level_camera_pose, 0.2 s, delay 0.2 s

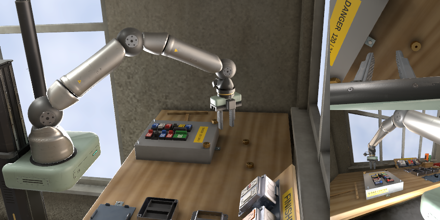R 197 606 1383, 0 100 1, 92 0 39, 39. Camera 703, -3 36 93, 100 7 0
R549651596500600501592500539039

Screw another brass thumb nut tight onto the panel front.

R557657573500600501538500592039
